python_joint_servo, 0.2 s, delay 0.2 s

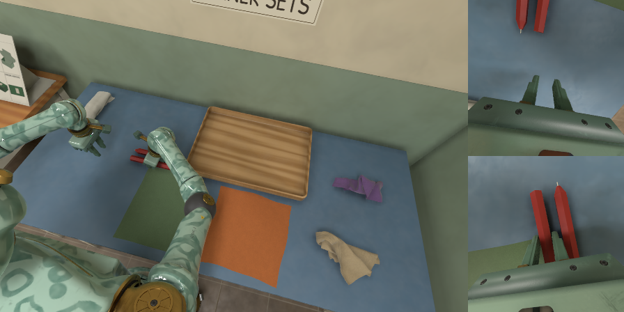R joints 64 2 -63 61 90 -88 -17, 544 67 18, -1 41 -91, 100 1 -1, 24. L joints 68 44 -61 101 110 -121 0, 505 240 97, 2 -2 -100, -100 0 -2, 28. Torso joints 286. Base. Camera 136 -342 874, 53 8 -85, 24 -97 5
right.servo_j([1.125, 0.034, -1.096, 1.072, 1.571, -1.537, -0.291])
right.gripper.move(0.024)
left.servo_j([1.179, 0.768, -1.060, 1.754, 1.921, -2.115, 0.007])
left.gripper.move(0.028)
torso.move(0.286)
base.move(0.000, 0.000, 0.000)

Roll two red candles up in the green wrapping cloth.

right.servo_j([1.123, 0.031, -1.095, 1.063, 1.568, -1.533, -0.299])
right.gripper.move(0.021)
left.servo_j([1.179, 0.768, -1.060, 1.753, 1.922, -2.115, 0.007])
